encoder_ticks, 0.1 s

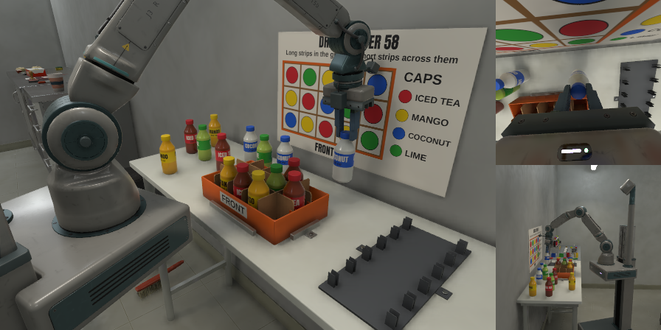R joints 28 34 -10 91 10 50 -22, 538 -325 194, 11 -4 -99, -33 -94 0, 28. Torso joints 533. Base. Camera -226 -519 434, 77 50 -39, 53 -85 -2
2364,2431,1932,3080,2159,2614,1794,28,533,0,0,2048

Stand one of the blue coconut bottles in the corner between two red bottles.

2364,2339,1925,3175,2147,2612,1785,24,533,0,0,2048
